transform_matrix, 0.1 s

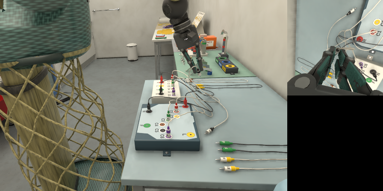R 583 -215 190, 35 -9 -93, -89 29 -36, 11. Base. Camera 290 -896 424, 10 90 -43, 99 -15 -7
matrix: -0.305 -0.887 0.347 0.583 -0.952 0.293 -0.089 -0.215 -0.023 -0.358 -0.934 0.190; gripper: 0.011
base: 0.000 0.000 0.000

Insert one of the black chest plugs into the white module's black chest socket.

matrix: -0.187 -0.918 0.351 0.573 -0.979 0.143 -0.147 -0.199 0.085 -0.371 -0.925 0.188; gripper: 0.000
